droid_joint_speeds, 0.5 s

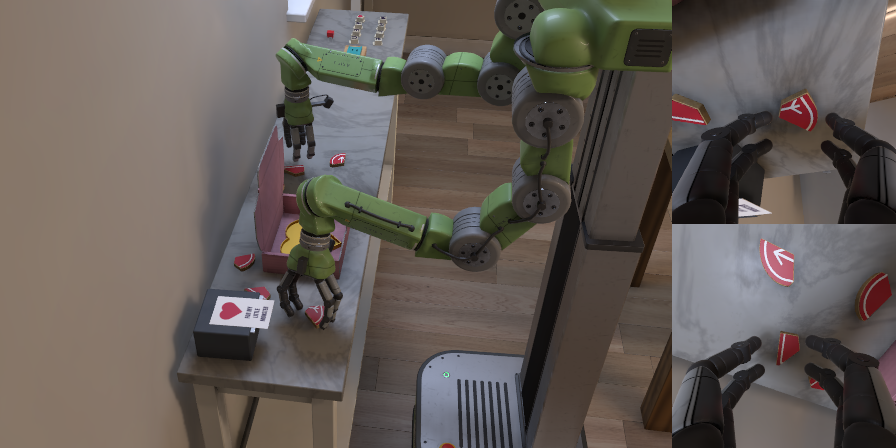R joints 10 7 66 22 141 117 18, 575 -285 68, 0 0 -100, -39 92 0, 48, tips 18 -32 147, 18 32 146, -18 32 147, -18 -32 146. L joints -5 -6 29 85 116 128 112, 494 241 27, 12 30 -95, -93 38 0, 59, tips 18 54 147, 18 -21 147, -18 -21 147, -18 54 146. Torso joints 765. Base. Camera 321 1313 1154, 8 -77 -64, -100 -10 0

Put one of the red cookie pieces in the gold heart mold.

[0.00, 0.00, 0.00, 0.00, 0.00, 0.00, 0.00, 0.61, 0.000, 0.000, 0.000, 0.000, 0.000, 0.000, 0.000, 0.000, 0.000, 0.000, 0.000, 0.000, 0.00, 0.01, -0.03, 0.00, 0.03, -0.05, 0.04, 0.54, 0.000, -0.012, 0.000, 0.000, 0.000, 0.000, 0.000, 0.006, 0.001, 0.000, -0.009, 0.000, 0.000, 0.000, 0.000, 0.000]
